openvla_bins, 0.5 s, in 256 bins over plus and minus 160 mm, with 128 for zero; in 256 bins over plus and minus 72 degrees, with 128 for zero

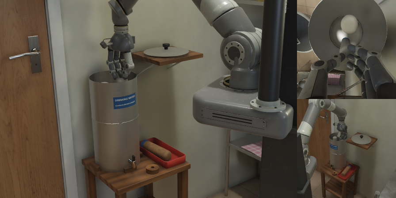R -110 -108 1754, 1 94 35, -61 -27 74, 4, tips 0 -16 175, 30 11 178, 0 12 176, -30 11 178. Base. Camera 1356, -3 -95 -32

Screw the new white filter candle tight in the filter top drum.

129 128 128 131 227 161 2 128 128 128 128 128 128 128 128 128 128 128 128 128 128 128
